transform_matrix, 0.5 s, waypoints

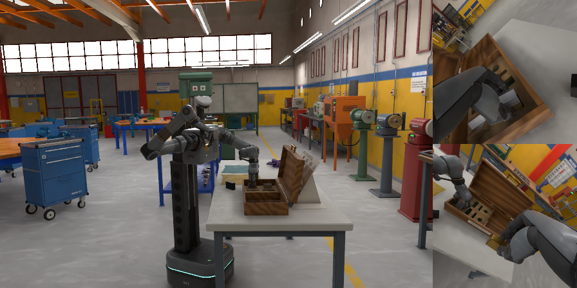R 329 -416 1156, 1 0 -100, 94 34 1, 8, tips 17 33 123, 24 58 125, 6 58 125, -14 43 56. L 477 -100 854, 0 3 -100, -39 92 3, 34, tips 18 -21 124, 26 -71 125, 6 -71 124, -14 -43 56. Base. Camera 1220 -2007 1429, -46 88 -15, 89 46 -3
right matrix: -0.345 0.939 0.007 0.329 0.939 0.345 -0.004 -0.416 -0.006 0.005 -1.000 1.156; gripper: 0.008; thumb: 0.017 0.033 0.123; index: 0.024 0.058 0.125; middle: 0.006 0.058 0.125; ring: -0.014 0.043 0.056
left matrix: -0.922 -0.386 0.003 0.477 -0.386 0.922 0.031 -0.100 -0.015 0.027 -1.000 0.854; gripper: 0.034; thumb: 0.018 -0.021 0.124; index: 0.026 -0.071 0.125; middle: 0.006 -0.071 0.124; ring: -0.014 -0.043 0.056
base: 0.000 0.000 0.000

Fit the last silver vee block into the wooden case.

right matrix: -0.345 0.939 0.006 0.330 0.939 0.345 -0.005 -0.416 -0.006 0.004 -1.000 1.156; gripper: 0.000; thumb: 0.020 0.058 0.113; index: 0.023 0.043 0.119; middle: 0.006 0.046 0.118; ring: -0.013 0.043 0.056
left matrix: -0.921 -0.390 -0.002 0.479 -0.390 0.920 0.031 -0.098 -0.010 0.029 -1.000 0.857; gripper: 0.019; thumb: 0.019 -0.053 0.114; index: 0.025 -0.054 0.120; middle: 0.006 -0.056 0.119; ring: -0.013 -0.043 0.056
base: 0.000 0.000 0.001
